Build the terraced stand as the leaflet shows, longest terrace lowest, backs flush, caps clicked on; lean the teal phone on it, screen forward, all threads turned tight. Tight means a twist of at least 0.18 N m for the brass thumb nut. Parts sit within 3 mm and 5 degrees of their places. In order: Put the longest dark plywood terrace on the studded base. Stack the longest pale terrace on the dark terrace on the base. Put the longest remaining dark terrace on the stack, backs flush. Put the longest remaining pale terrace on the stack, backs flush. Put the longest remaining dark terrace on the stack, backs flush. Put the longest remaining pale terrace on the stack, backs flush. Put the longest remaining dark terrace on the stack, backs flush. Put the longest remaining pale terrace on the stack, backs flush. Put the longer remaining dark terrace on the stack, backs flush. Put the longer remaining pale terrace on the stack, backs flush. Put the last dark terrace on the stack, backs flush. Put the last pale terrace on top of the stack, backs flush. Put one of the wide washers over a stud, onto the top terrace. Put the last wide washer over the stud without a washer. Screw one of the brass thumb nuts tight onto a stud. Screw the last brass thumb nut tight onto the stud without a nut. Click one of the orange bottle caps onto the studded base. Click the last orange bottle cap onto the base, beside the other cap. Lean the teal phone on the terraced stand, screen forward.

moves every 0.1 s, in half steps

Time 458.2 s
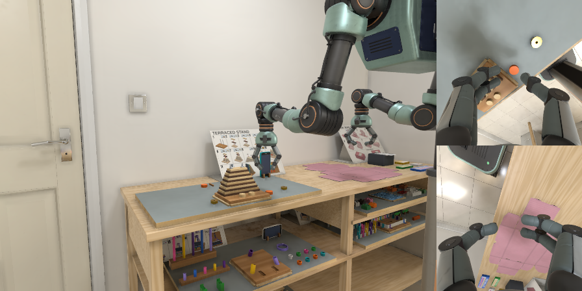C506 R672532555500600500424500566035t500474630i512526631m488525631e696499483 L551548515500600500594500466033t500528646i512478647m488478646e577499440

L534518507500470500500t500493498i500504499m500504499
L536518508500470500500t500498500i500499500m500499500
L536518508500470500500
L534518507500470500500
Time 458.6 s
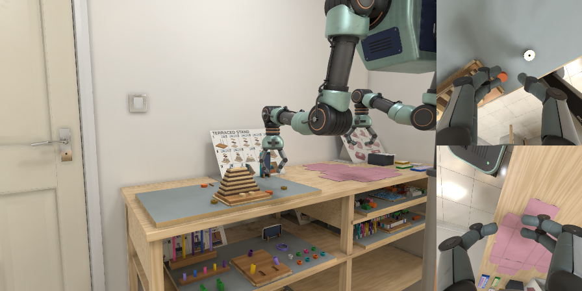C506 R672532555500600500424500566035t500474630i512526631m488525631e696499483 L559552518500600500599500487028t500524645i512478646m488478646e584499443

L534518507500470500500
L534520507500470500500
L534520507502470501500
L532522506502470501500
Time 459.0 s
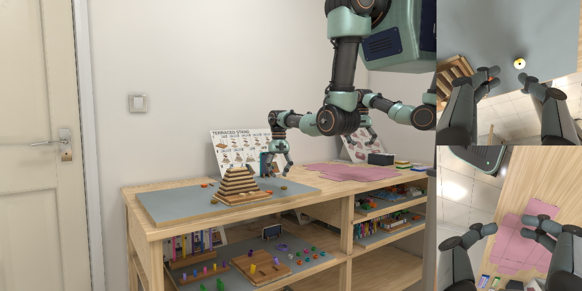C506 R672532555500600500424500566035t500474630i512526631m488525631e696499483 L566557520500600500600500510030t500524646i512477647m488477646e592499444

L528522507500472500500
L523520507500480500500
L520518505500488500500
L513518502
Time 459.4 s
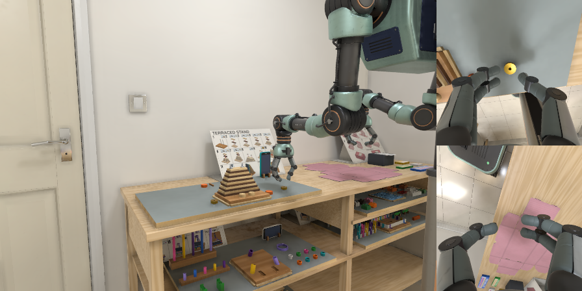C506 R672532555500600500424500566035t500474630i512526631m488525631e696499483 L571562521500600500597500525030t500524646i512477647m488477646e596499446

L507518499
L503514499
L501508498
hold
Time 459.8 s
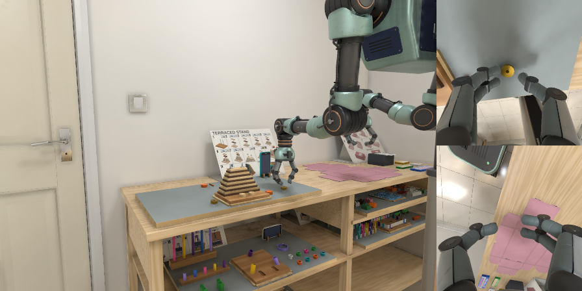C506 R672532555500600500424500566035t500474630i512526631m488525631e696499483 L572565521500600500597500525030t500524646i512477647m488477646e596499446

L499500497
hold
L501500498
hold
L499504497
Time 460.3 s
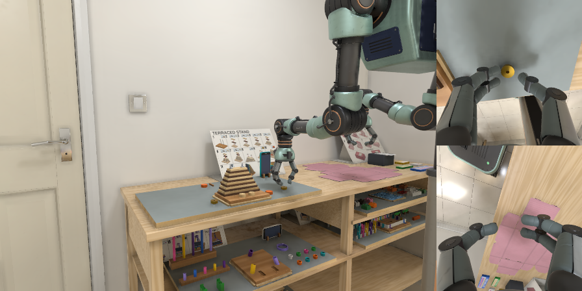C506 R672532555500600500424500566035t500474630i512526631m488525631e696499483 L572565521500600500597500525030t500524646i512477647m488477646e596499446

L497510496
L497516496
L499520497
L501518498501498503500
